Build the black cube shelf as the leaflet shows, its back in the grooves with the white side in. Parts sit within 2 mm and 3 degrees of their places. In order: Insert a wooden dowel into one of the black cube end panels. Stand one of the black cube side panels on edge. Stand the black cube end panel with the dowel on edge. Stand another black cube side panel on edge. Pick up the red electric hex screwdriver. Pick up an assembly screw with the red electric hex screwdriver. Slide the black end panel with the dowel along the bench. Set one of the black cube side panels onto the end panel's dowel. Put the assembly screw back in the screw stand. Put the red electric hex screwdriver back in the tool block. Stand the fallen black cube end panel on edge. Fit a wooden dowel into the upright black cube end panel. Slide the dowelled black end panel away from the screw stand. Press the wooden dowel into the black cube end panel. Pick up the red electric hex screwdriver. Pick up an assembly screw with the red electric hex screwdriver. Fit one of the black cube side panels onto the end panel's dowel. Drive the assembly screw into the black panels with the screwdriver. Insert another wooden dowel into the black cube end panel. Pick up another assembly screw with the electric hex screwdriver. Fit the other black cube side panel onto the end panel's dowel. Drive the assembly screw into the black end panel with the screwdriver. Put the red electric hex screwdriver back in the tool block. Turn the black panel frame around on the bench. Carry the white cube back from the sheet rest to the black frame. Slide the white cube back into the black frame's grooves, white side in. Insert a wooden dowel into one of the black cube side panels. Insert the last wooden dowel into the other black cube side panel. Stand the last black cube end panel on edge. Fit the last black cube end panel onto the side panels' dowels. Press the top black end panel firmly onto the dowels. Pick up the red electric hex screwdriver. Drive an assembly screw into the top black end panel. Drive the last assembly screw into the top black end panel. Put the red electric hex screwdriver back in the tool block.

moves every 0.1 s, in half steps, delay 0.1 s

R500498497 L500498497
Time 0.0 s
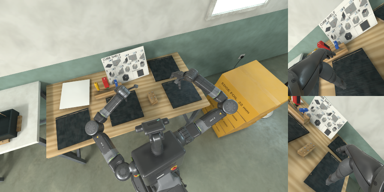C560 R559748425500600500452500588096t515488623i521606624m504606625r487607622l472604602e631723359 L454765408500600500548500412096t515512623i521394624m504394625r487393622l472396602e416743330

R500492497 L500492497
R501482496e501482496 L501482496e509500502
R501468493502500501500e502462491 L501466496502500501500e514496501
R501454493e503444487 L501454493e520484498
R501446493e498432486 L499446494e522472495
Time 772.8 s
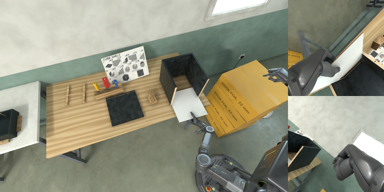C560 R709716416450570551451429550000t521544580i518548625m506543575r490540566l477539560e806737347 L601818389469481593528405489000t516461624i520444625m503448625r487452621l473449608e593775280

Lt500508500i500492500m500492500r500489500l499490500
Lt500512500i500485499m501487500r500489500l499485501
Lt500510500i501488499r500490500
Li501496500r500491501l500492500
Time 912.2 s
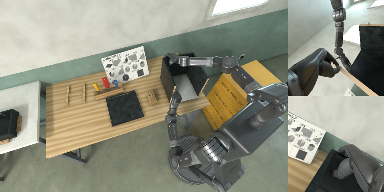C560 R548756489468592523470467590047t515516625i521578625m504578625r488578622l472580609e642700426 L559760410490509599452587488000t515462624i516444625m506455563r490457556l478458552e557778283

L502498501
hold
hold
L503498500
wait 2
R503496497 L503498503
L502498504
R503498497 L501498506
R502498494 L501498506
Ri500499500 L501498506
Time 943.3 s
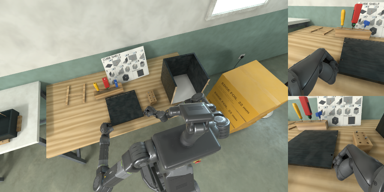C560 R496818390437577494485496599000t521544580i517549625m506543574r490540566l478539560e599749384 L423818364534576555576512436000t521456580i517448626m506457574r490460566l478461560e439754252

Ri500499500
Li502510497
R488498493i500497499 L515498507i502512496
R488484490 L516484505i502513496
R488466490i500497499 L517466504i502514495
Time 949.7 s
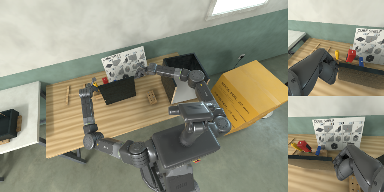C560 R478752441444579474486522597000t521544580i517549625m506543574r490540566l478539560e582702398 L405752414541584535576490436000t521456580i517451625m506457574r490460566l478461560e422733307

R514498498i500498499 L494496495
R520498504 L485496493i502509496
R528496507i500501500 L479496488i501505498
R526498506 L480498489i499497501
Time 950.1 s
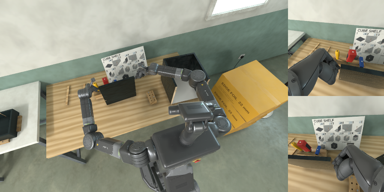C560 R480753441444578473485522596000t521544580i518545623m506543574r490540566l478539560e585703398 L403752413542584535575489435000t521456580i518458622m506457574r490460566l478461560e422733307

R516498503 Li499494502
Li499495502
L501496498
Li500498501
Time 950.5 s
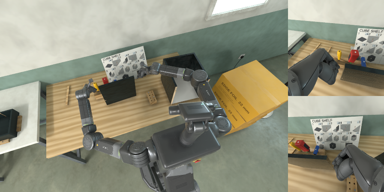C560 R484753442444578473485522596000t521544580i518545623m506543574r490540566l478539560e587703399 L400752412542584535575489435000t521456580i518455624m506457574r490460566l478461560e421732306

hold
hold
R504496498 L504496498
R504494498 L505496497
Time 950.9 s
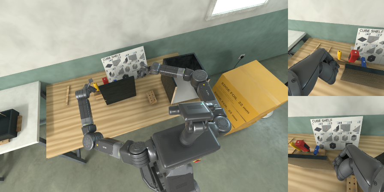C560 R483753442444578473485522596000t521544580i518545623m506543574r490540566l478539560e587703399 L400752412542584535575489435000t521456580i518453624m506457574r490460566l478461560e421732306

Re497492500
hold
R503498497
hold
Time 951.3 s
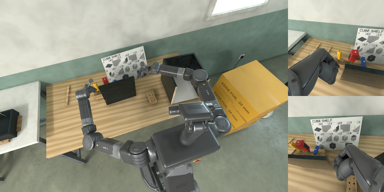C560 R484752442444578473485522596000t521544580i518545623m506543574r490540566l478539560e587702399 L400752412542584535575489435000t521456580i518453624m506457574r490460566l478461560e421733306

hold
hold
hold
hold
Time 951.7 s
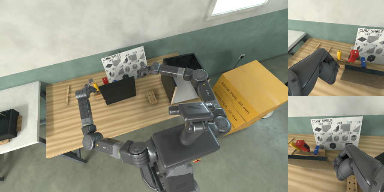C560 R484752442444578473485522596000t521544580i518545623m506543574r490540566l478539560e587702399 L400752412542584535575489435000t521456580i518453624m506457574r490460566l478461560e421733306

hold
R510474500 L503492497
R516448503 L500486497
R520420498506494492500 L498480496
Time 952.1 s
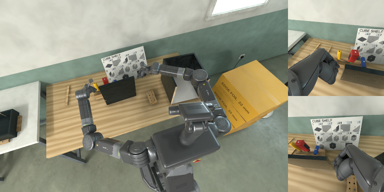C560 R484752442444578473485522596000t521544580i518545623m506543574r490540566l478539560e588701399 L400752412542584535575489435000t521456580i518453624m506457574r490460566l478461560e421733306

R515414484512488482500 L498476496
R506426474519484474500e481434492 L497476495
R496446466521482471500 L495474496
R492462465522482469500 L495476496
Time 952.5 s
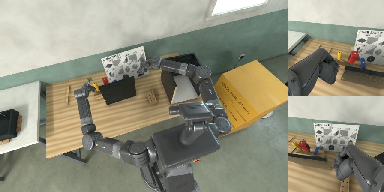C560 R487739441451583475482518597000t521544580i518545623m506543574r490540566l478539560e589692398 L400749412542584535575489435000t521456580i518453624m506457574r490460566l478461560e421731307

R492466465522480469500 L497476497
R492464465522480469500 L497476497
R492464465522482469500 L498474496
R492464462522482469500 L498476496
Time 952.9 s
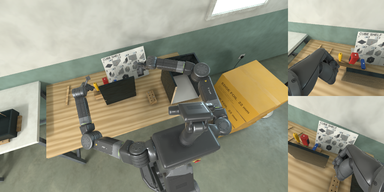C560 R485731434474595485471508595000t521544580i518545623m506543574r490540566l478539560e582683396 L398744411542584535575489435000t521456580i518453624m506457574r490460566l478461560e420729307

R492466465522482469500 L497476495500500500500
R494470469519484474500 L497480497
R498478478514488480500 L500484497
R500488487 L503490500
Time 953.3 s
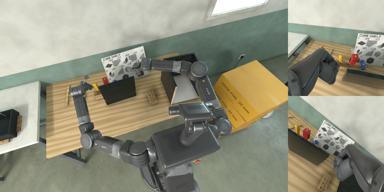C560 R484726429493600496462501592000t521544580i518545623m506543574r490540566l478539560e575675392 L397741411542584535575489435000t521456580i518453624m506457574r490460566l478461560e420727308

hold
hold
R504498498500500500500
hold
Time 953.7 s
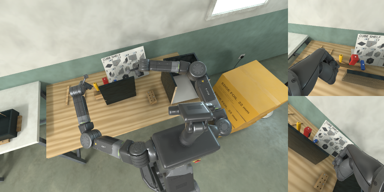C560 R484724427499600500458500591000t521544580i518545623m506543574r490540566l478539560e574674391 L397740411542584535575489435000t521456580i518453624m506457574r490460566l478461560e420727308

Rt500501502i499505502m500500501
Rt500500515i498519505m499501512r500499505l500500501
Rt497484537i499535505m498510532r499501525l501497514
Rt495455540i501548500m498538545r498527550l499510538
Rt495446524i504540496m498559535r498555548l495543546
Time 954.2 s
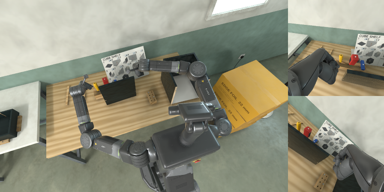C560 R484724427500600500458500591000t520542599i516564628m506544590r490538576l478537564e574674391 L397740411542584535575489435000t521456580i518453624m506457574r490460566l478461560e420727308

Rt497462506i505525495m500543517r499562525l494565525
Rt499483498m500524501r500535505l497547505
Rm500511499r500516498l499524494
Ri500501500m500507500r500507499l500509496
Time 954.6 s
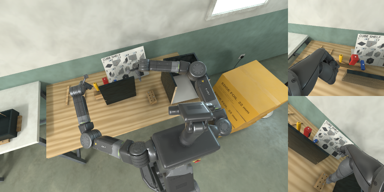C560 R484724427500600500458500591096t515490624i521605624m504599626r488600623l472595607e574674391 L397740411542584535575489435000t521456580i518453624m506457574r490460566l478461560e420727308

hold
Rt500499500
hold
hold
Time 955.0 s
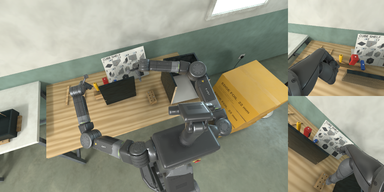C560 R484724427500600500458500591096t515488623i521606624m504606625r488607622l472604603e574674391 L397740411542584535575489435000t521456580i518453624m506457574r490460566l478461560e420727308

Rl500501500 B501503500
B504511500
B508523500
B512535500
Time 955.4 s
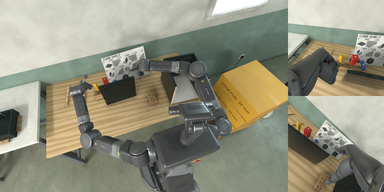C560 R483724427499600500458500591096t515488623i521606624m504606626r488607622l472603603e572674391 L396739411542584535575489435000t521456580i518453624m506457574r490460566l478461560e418727308

B514544501
L490502497 B516550501
B517552501
B518551500
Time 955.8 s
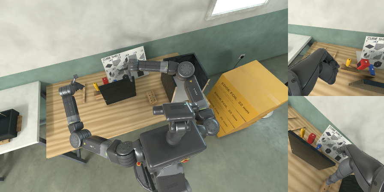C560 R464724427500600500458500591096t515488623i521606624m504606626r488607622l473603603e554674391 L377740411542584535576489435000t521456580i518453624m506457574r490460566l478461560e401727308

B516546500
R512496502 B513538500
B509527500
B505514500
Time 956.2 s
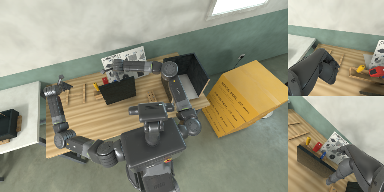C560 R443724427500600500458500591096t515488623i521606624m504606626r488607622l473603603e534674391 L356740411542583535575489435000t521456580i518453624m506457574r490460566l478461560e380727308

hold
hold
hold
hold
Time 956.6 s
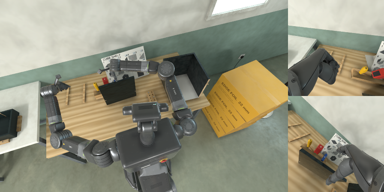C560 R441724427499600500458500591096t515488623i521606624m504606626r488607622l473603603e531674391 L354739410542584535575489435000t521456580i518453624m506457574r490460566l478461560e376727308

hold
hold
hold
hold
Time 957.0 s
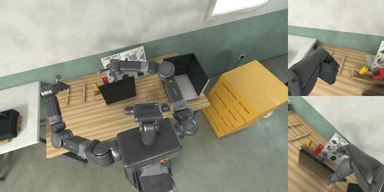C560 R440724427500600500458500591096t515488623i521606624m504606626r488607622l473603603e530674391 L353740410542584535575489435000t521456580i518453624m506457574r490460566l478461560e376727308

hold
hold
hold
R501524498t500505502i500495502m500494500r500494500l500495503
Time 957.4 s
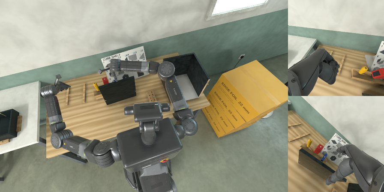C560 R441724427500600500458500591096t515488623i521606624m504606626r488607622l473603603e530674391 L353739411542584535575489435000t521456580i518453624m506457574r490460566l478461560e376727308

R501548498t500511502i500489502m500489500r500489500l500491505
R506564499t500512501i500488501m500489500r500489500l500490505
R504556501t500511500i500490499m500489499r500489500l500490503
R504536498i500492499m500488500r500489500l500490502
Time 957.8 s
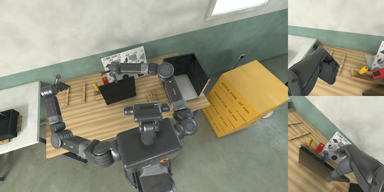C560 R440731427500600500458500591084t515496624i521595626m504596625r488597622l472594607e530678392 L353740410542584535576489435000t521456580i518453624m506457574r490460566l478461560e376727308

R503514497i500489500m500488500r500489500l500490500
Rt500503498i500488500m500489500r500489500
Rt500509500i500495500m500495500r500495500l499500498
Rt500512500i500496500m500496500r500496500l499501499
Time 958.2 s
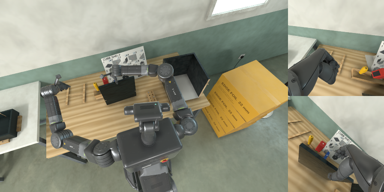C560 R441736427500600500458500591062t515504624i521581625m504581625r488582622l473579610e530680393 L353740411542584535575489435000t521456580i518453624m506457574r490460566l478461560e376727308

Rt501513499i500493499m500496499
Rt500500499i500498500m500499500l500499500
Rt500501500i500500501
Rt499499501i500503501
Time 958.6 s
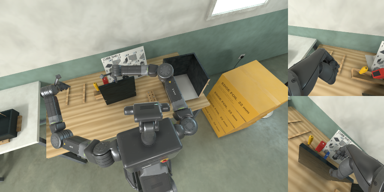C560 R440736427500600500458500591044t516517624i521575625m504577625r488579622l472580609e530680393 L353740411542584535575489435000t521456580i518453624m506457574r490460566l478461560e376727308

Ri500501500
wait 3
R503512500t500502500i500499500r499497500l500498500
R503528500501500498500t501509499i500495500m500498500
R503550497t500502500i500498500e489520501
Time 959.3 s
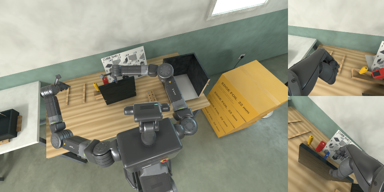C560 R440737427500600500458500591047t515516625i521577626m504578625r488578622l472580609e530680393 L353740411542584535575489435000t521456580i518453624m506457574r490460566l478461560e376727308

R503558497t500507499i500496500m500497500e490524502
R504562498t500498500i500501500m500499500e492528504
R503556500i500501500e495530503
R503546500t500496500e493528502
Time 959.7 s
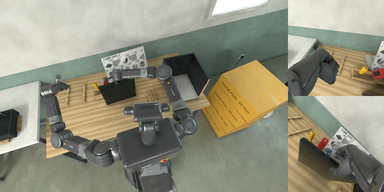C560 R440747427500600500458500591037t515522624i521574626m504575625r487576622l472578609e529685394 L353739411542584535576489435000t521456580i518453624m506457574r490460566l478461560e376727308

R501532498e492522501
R504518498e493508499
Re496502499
hold
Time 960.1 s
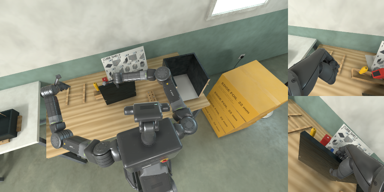C560 R440755427501600500458500591042t515518624i521575626m504575625r487576622l472578609e528689394 L353740411542584535575489435000t521456580i518453624m506457574r490460566l478461560e376727308

hold
hold
Rt500505500i500494500m500495500r500494500l500494500
hold
Ri500494500m500495500r500494500l500494500
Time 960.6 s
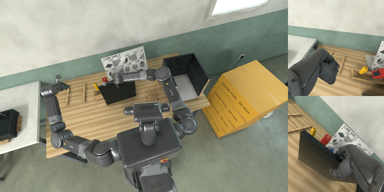C560 R441755427500600500458500591040t515519624i521574626m504574625r487574622l472577609e528689394 L353740411542584535576489435000t521456580i518453624m506457574r490460566l478461560e376727308

Rt500504500i500494500m500495500r500494500l500494500
Ri500494500m500495500r500494500l500495500
Rt500503500i500494500m500495500r500494500l501495500
Rt500504500i500494500m500495500r500494500l501495500
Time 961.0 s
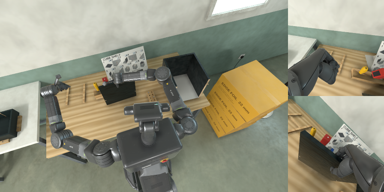C560 R441755427500600500458500591026t515525624i521565626m504567625r487566622l472568609e528689394 L353740411542584535575489435000t521456580i518453624m506457574r490460566l478461560e376727308

Rt500504500i500494500m500495500r500494500l500495500
Rt500504500i500493500m500495500r500494500l500495500
Rt500504500i500493499m500495500r500494500l500495500
Rt499500500i500496499m500495500r500494499l500495500
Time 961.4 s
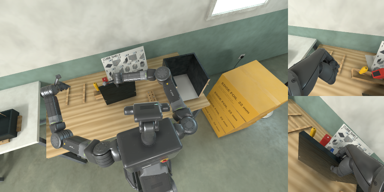C560 R441755427500600500458500591016t515529624i521558626m504561625r487558622l472562609e528689394 L353740411542584535575489435000t521456580i518453624m506457574r490460566l478461560e376727308

Ri500499499m500495500r501494499l500495500
Rm500495500l500495500
Rt500501500m500495500r501500500l500496500
Rt501512498i500495499m500498499r500499499l500496500
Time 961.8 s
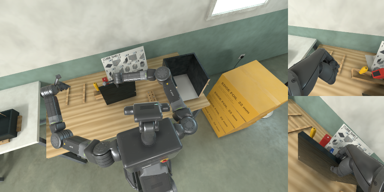C560 R441755427500600500458500591013t515527625i521556625m504555625r487553622l472556609e528688394 L353740411542584535575489435000t521456580i518453624m506457574r490460566l478461560e376727308

Rt503531489i499486494m500495496r500497498
Rt506545477i498478489m501490493r501494497
Rt506547473i498475486m501487492r501493497
Rt506547473i497473486m501485492l501497499
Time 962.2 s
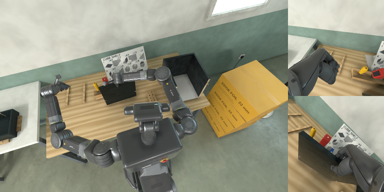C560 R441755427500600500458500591009t515530624i521555625m504554625r487553622l472552609e528689394 L353740411542584535575489435000t521456580i518453624m506457574r490460566l478461560e376727308

hold
hold
hold
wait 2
R501486498
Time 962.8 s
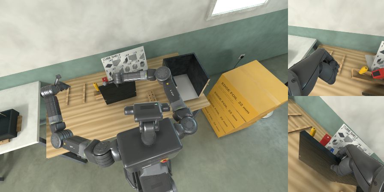C560 R441755427500600500458500591008t516531624i522555625m505554625r487552621l472551609e529689394 L353740411542584535575489435000t521456580i518453624m506457574r490460566l478461560e376727308

R500474497
R501458498
R503448500i497471484l501499500
R506452499
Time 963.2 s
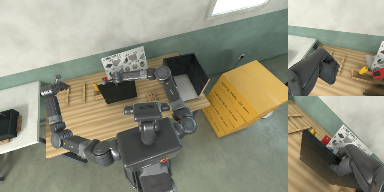C560 R440753427500600500458500591008t517532624i522556626m505554625r488551621l473550609e529687394 L353740411542584535575489435000t521456580i518453624m506457574r490460566l478461560e376727308

Rt503546474
hold
hold
hold
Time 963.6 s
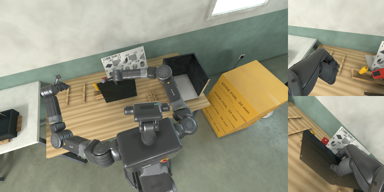C560 R441747427500600500458500591008t517532624i521556626m505554625r488551621l473549609e529685394 L353740410542584535576489435000t521456580i518453624m506457574r490460566l478461560e376727308

hold
hold
hold
hold
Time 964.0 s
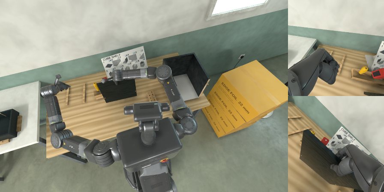C560 R440748427500600500458500591008t517532624i521556626m505554625r488551621l473549609e529685394 L353740411542584535575489435000t521456580i518453624m506457574r490460566l478461560e376727308

hold
Rt502545474m500486493l500499500
R504492495 L504496498
R511492480500498500500 L511490506500498503500
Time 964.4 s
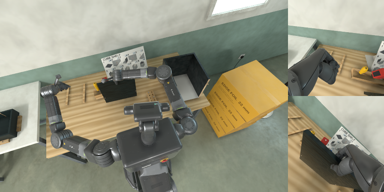C560 R440748427500600500458500591008t517532624i521556626m504554625r488551621l473549609e529685394 L353740411542584535575489435000t521456580i518453624m506457574r490460566l478461560e376727308

R520490459500494500500 L520484514501496508500
R530490434500490500500e532480505 L531476525500494513500
R537490416500486500500e537476505 L539472531499492517500
R541492407500484500500e536476503 L544470535499490520500
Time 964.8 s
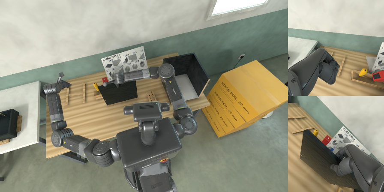C560 R443747421500600501455500589008t517532624i521556626m504554626r488551621l473549609e533683395 L355738413538585536577492437000t521456580i518453624m506457574r490460566l478461560e377726310

R544492404499484502500e536482503 L544470538499490520500
R541492405499484502500t501545474m501486492l501500500e533478501 L541470538499490520500
R541492405499484502500e528482500 L543470540499492520500
R541492405498484499500e520484498 L544470538499492520500
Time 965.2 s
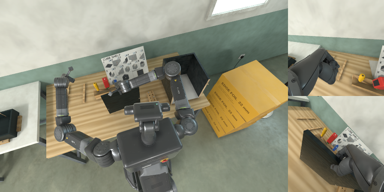C560 R451747401499600501445499583008t517532624i521556626m503553626r488551621l473549609e541679395 L363732422522590537582503443000t521456580i518453624m506457574r490460566l478461560e379725317

R543490406498486499500e517486498 L542470537501490518500
R541490405500486500500e513484497 L542468537501490518500
R540492406500484500500e508486496 L542470537499490520500
R535492418500486500500e501492496 L538474533501492518500
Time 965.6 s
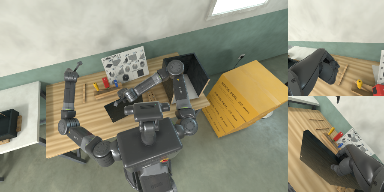C560 R459747383498600501437498578008t516532624i521556626m503553626r488551621l473549609e545676395 L370727430509592538584514448000t521456580i518453624m506457574r490460566l478461560e384722326

R530492434498490499500e500492497 L531478525502494514500
R519494461500494500500e500492497 L519484515501496508500
R509494482t501545475i498470483r501496498l501499499e500494497
Re501498498
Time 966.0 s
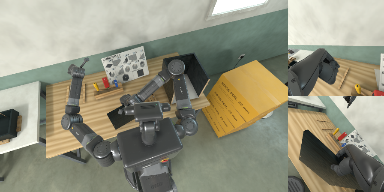C560 R464747372498600501432498573008t516532624i521556626m503553626r488551621l473549609e545675395 L375724434499592538585521451000t521456580i518453624m506457574r490460566l478461560e388720332

R501492498
hold
hold
Li500499500
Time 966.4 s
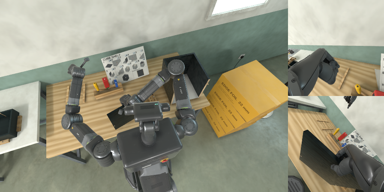C560 R464747372498600501432498573008t516532624i521556626m503553626r488551621l474549609e545675395 L375724434499592538585521451000t521456580i518453624m506457574r490460566l478461560e388720333

Lt500500507i499492502m500500503r500500501
Rt500545475m502486491r500496499 Lt498507527i499474505m499496520r500502512l500501504
Lt496530542i501462504m498475542r498491538l500502523
Lt495548534i503457498m498451543r497462552l497479545
